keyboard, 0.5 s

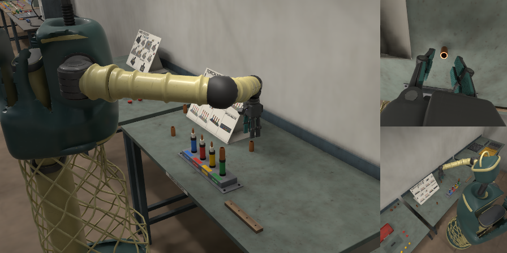R 243 854 1719, -1 100 0, 38 0 -92, 48. Base. Camera 957, -2 43 90, 100 5 0

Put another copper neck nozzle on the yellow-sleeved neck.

> f15 x1
